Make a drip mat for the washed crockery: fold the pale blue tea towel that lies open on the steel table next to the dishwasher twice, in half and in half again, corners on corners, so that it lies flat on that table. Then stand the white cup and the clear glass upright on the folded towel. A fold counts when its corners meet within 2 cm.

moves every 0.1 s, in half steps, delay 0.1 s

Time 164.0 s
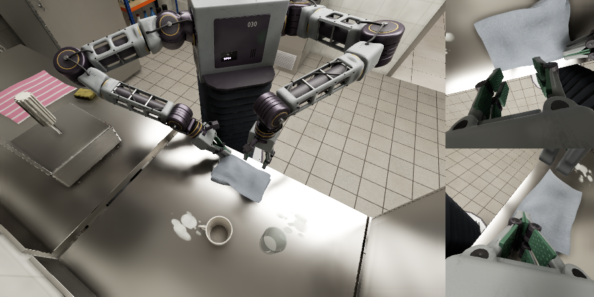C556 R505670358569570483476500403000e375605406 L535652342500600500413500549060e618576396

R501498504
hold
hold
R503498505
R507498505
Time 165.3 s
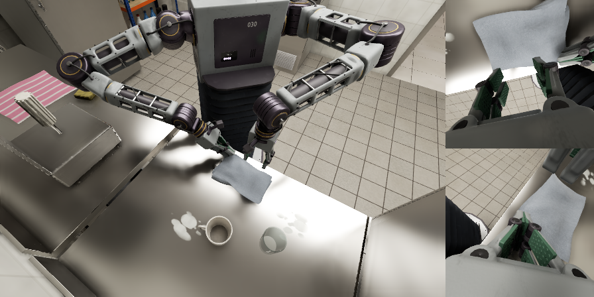C556 R509670359569570483476500403000e377608404 L535652342500600500413500549060e618576396

R508498498
R506498499
R504498501
hold
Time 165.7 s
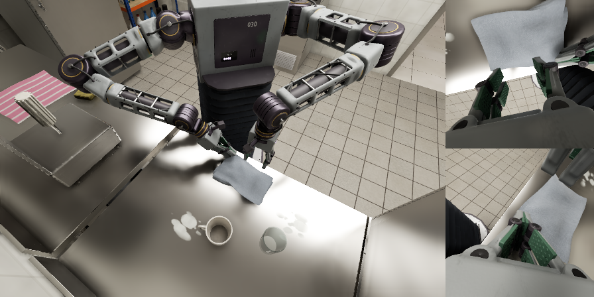C556 R510670358569570483476500403000e378610402 L535652342500600500413500549060e618576396

hold
L499504504495502503483
L497510507488504509465
L496518509479508515500
L492524512473510518460
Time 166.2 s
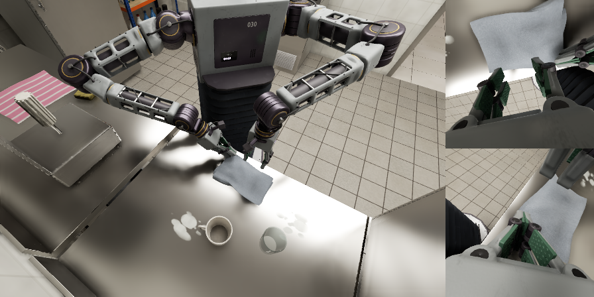C556 R510670358569570483476500403000e378610402 L534653342497600496413500550049e620577397

L491526514472512521500
L491526514470512521494
L490528512471510519500
L490526510477510515495
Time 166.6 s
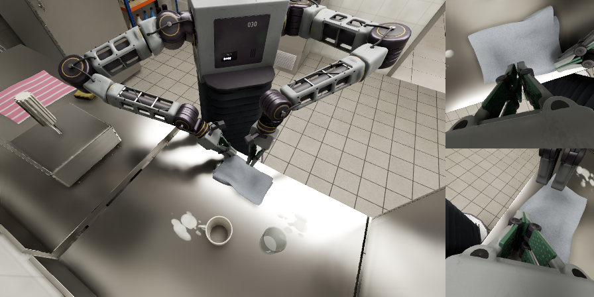C556 R511670358569570483476500403000e378610402 L532660345482595476418499557003e630581403

L494524508483508514500e520520514
L495522507486506511500
L497518505490504508500
L499512504493502506500
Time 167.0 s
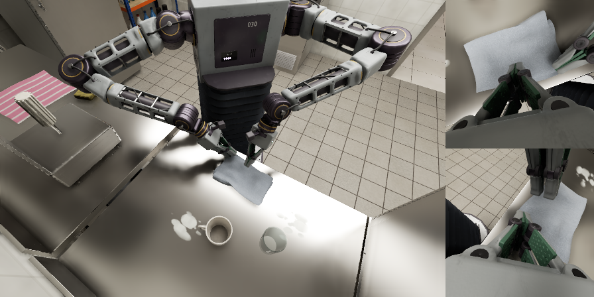C556 R511670358569570483476500403000e378610402 L530665346471589464422500562000e635586406

L500504502
hold
hold
hold
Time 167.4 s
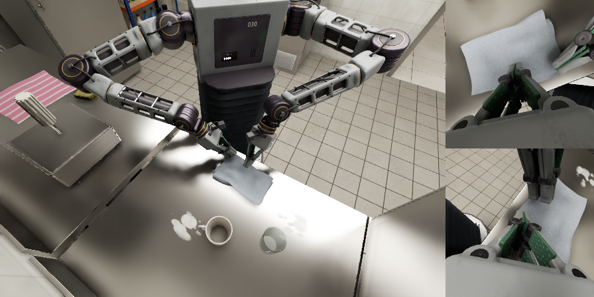C556 R511670358569570483476500403000e378610402 L530668346468587461422500563000e636588407

L507488496503500497500
L516478490510498492500
L526470478517496486500
L536470467522496481500
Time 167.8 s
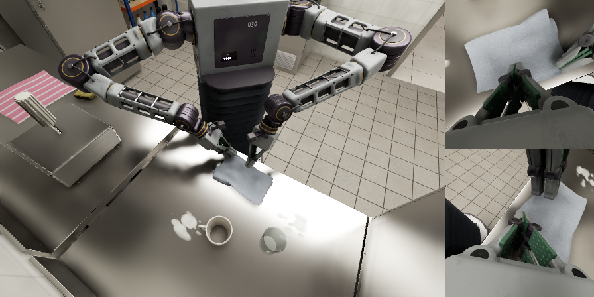C556 R511670358569570483476500403000e378610402 L532665344472590466422500562000e635586407

L547478453528496477500
L555486443532494476500
L558494440532492476500
L557498442530494477500e441496464
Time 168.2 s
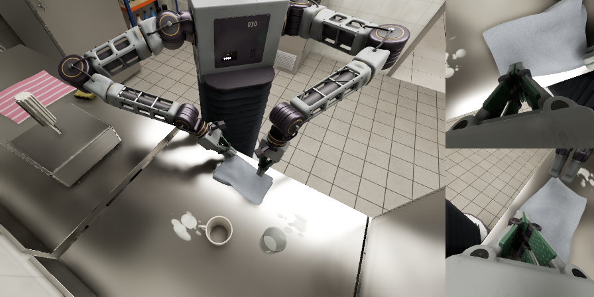C556 R511670358569570483476500403000e378610402 L543661333489598486419499559000e629582402

L543508455521496483500
L528520469512498489500
L517526484505498495500
L510522492
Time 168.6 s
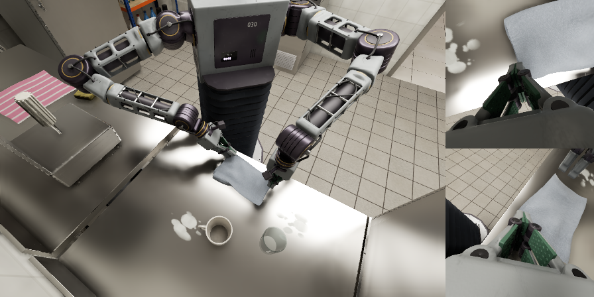C556 R510670358569570483476500403000e378610402 L551665324500600500418500557000e619583396

L504510499
L500502502
hold
hold
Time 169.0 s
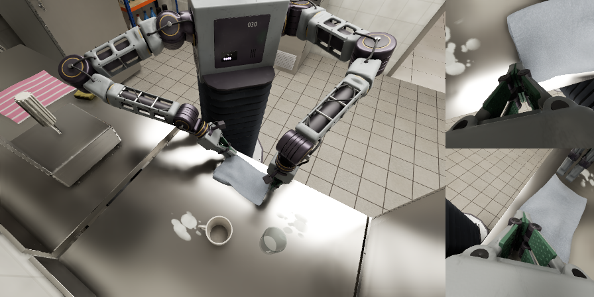C556 R510670358569570483476500403000e378610402 L551667323500600500417500556000e618585395

hold
L502500502
L502506502
L503508503
L503508503
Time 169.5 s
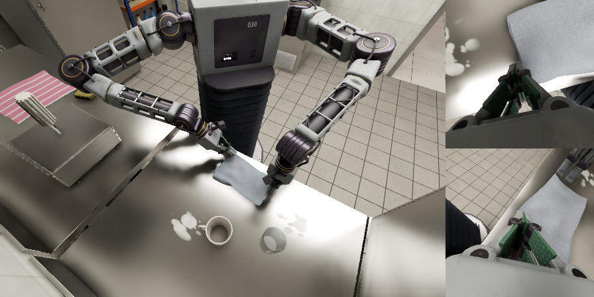C556 R510670358569570483476500403000e378610402 L551668323500600500417500556000e618585395

L502508502
L502510502
L502508502
L502508502
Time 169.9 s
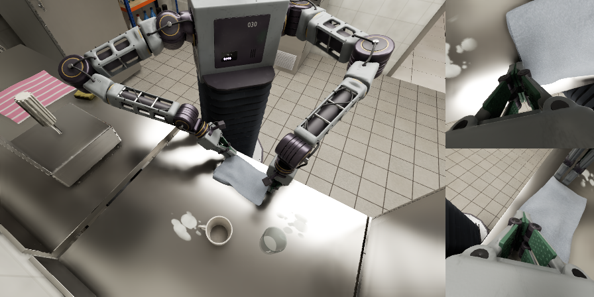C556 R510670358569570483476500403000e378610402 L552671323500600500417500556000e618586395

L502508502
L502510502
L502510502
L500498502
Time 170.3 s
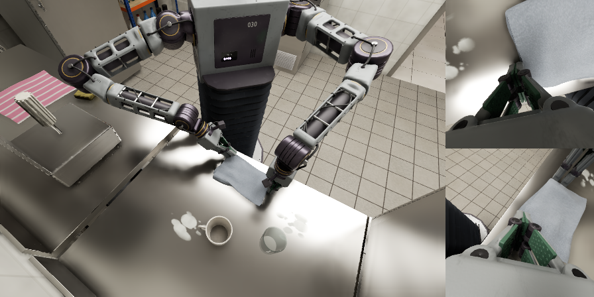C556 R510670358569570483476500403000e378610402 L552673323500600500417500556000e617588395

hold
L502498502
hold
hold
hold
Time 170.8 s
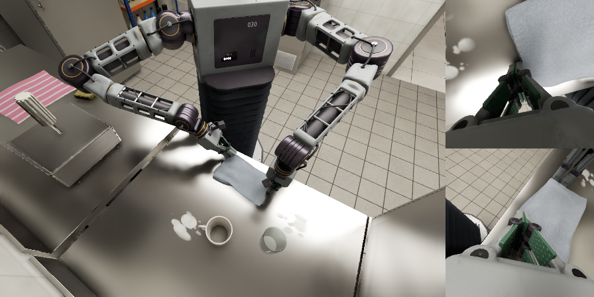C556 R510670358569570483476500403000e378610402 L552673323500600500417500556000e617588395

L502496502
L502486502
L502476502
L497474507
L492480510
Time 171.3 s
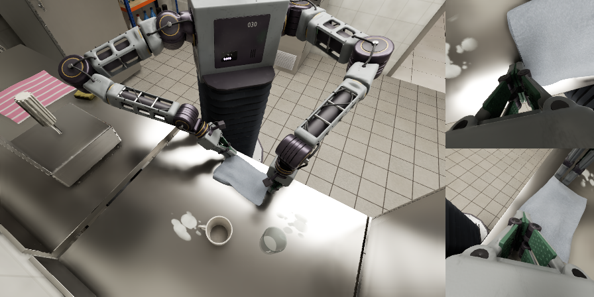C556 R511670358569570483476500403000e378610402 L552671323500600500417500556000e618587395

L490490512
L490496510
L494498508
hold
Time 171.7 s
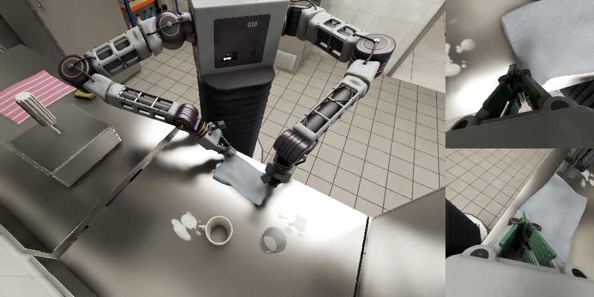C556 R510670358569570483476500403000e378610402 L550668324500600500417500556000e618586395

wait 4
L503498503
hold
hold
hold
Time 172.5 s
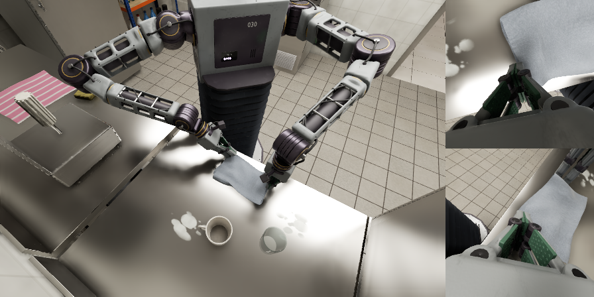C556 R511670358569570483476500403000e378610402 L550669325500600500417500556000e618586395

L502500502
L502504502
L500508502
L500508502
L501508504
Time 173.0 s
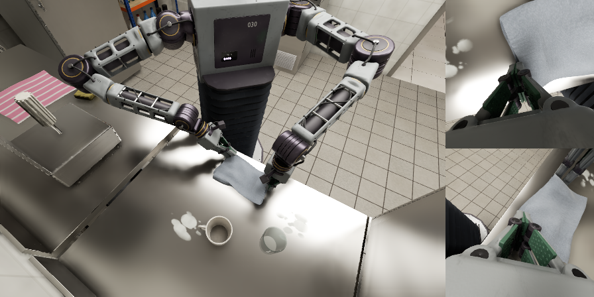C556 R511670358569570483476500403000e378610402 L550670325500600500417500556000e618587395

L501508504
L501510504
L502510502
L502508502
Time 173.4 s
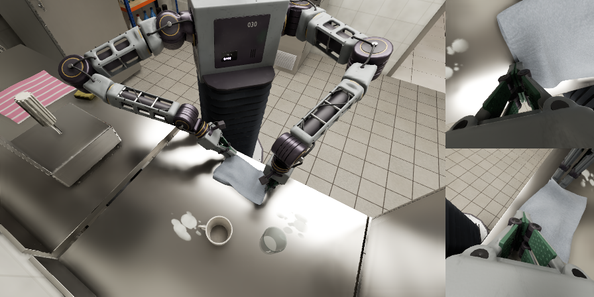C556 R510670358569570483476500403000e378610402 L549673325500600500417500556000e617588395

L503498503
hold
L500498502
hold
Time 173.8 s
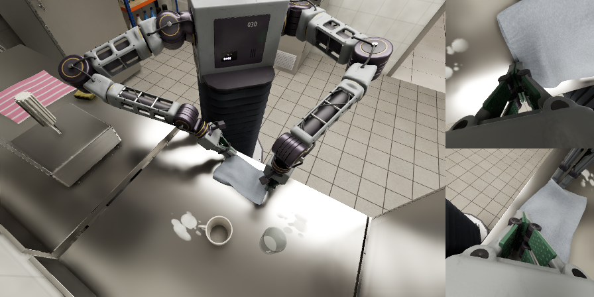C556 R511670358569570483476500403000e378610402 L550673325500600500417500556000e618588395

hold
hold
L502498502
L502500502
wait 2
R500488502
R502480502
R510476500
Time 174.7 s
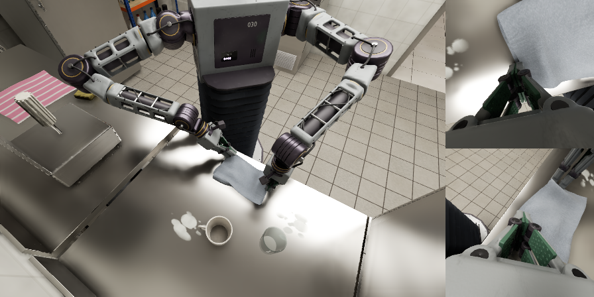C556 R510669358569570483476500403000e378609402 L550673325500600500417500557000e618588395

R520478499
R530486497
R536496494
R534502494500502500500
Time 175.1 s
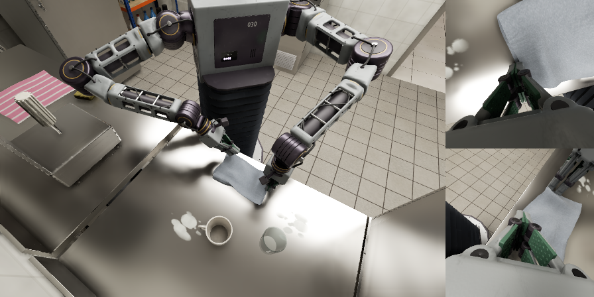C556 R514666358569570483476500403000e380611400 L550673325500600500417500556000e618588395

R526502496
R512502499
hold
R501498504
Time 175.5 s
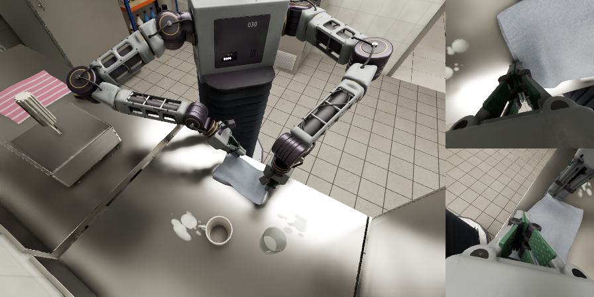C556 R519666356569571483475500403000e384616396 L550673325500600500418500557000e618588395

hold
hold
R502500502
R500504502
R500508502
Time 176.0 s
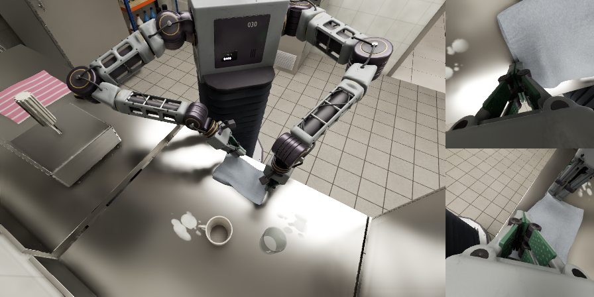C556 R519667357569570483475500403000e384616396 L550673325500600500417500556000e618588395

R500508502
R502506502
R502506502
R502506502
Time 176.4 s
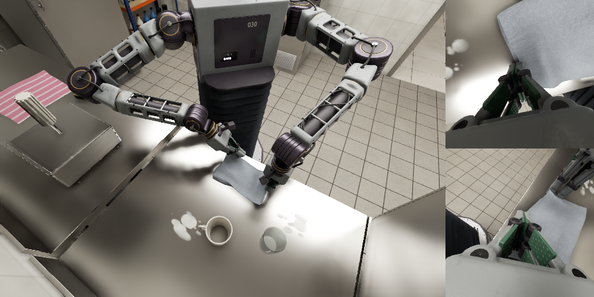C556 R519669357569570483475500403000e384617396 L550673325500600500417500556000e618588395

R500506502
R500498502 L500498502
hold
hold
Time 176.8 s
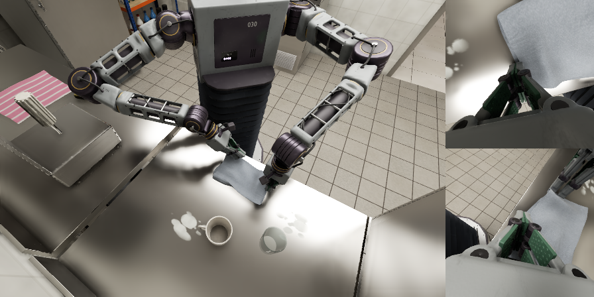C556 R519670357569570483475500403000e384617396 L550672325500600500417500556000e618588395

hold
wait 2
R499498504
R497498505
R495500505
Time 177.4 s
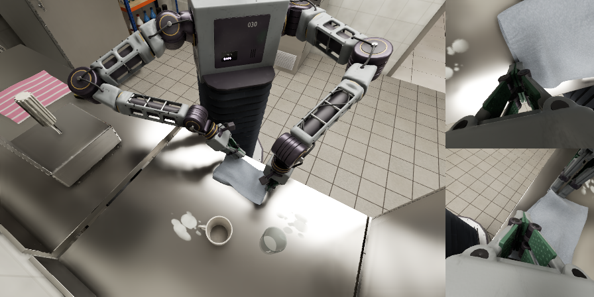C556 R519670357569570483475500403000e384617396 L550672325500600500417500556000e618588395

R491500506
R490498508
R490498508
R490500508
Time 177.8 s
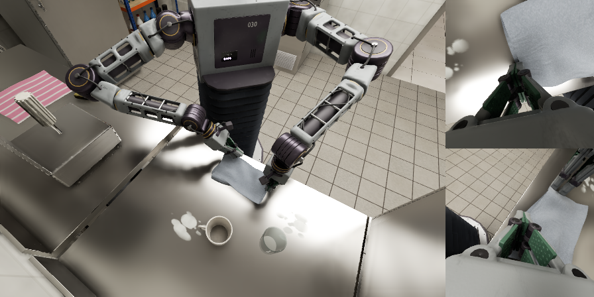C556 R517670358569570483475500403000e383615398 L549672325500600500417500556000e618588395

R490500508
R493498506
R497498505
hold
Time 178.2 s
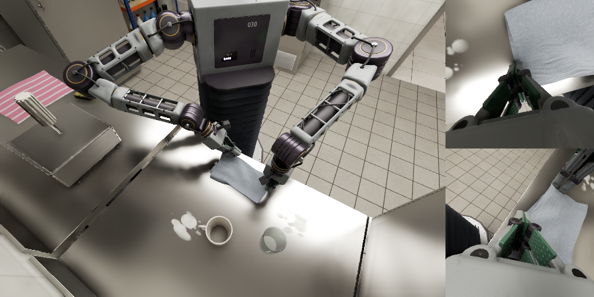C556 R515670359569570483475500403000e381614399 L549672325500600500417500556000e618588395

hold
hold
L505482503
L503468503
L497460505
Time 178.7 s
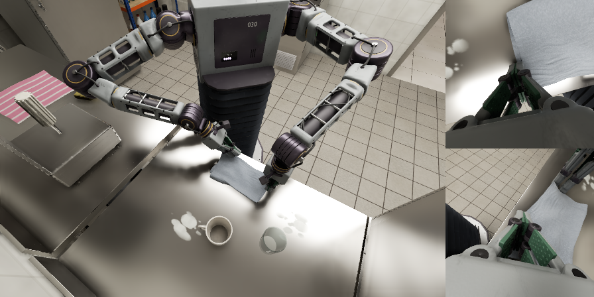C556 R515670359569570483475500403000e381613400 L550672325500600500418500557000e618588395

L490466508
L480476511
L474490514
L480504513
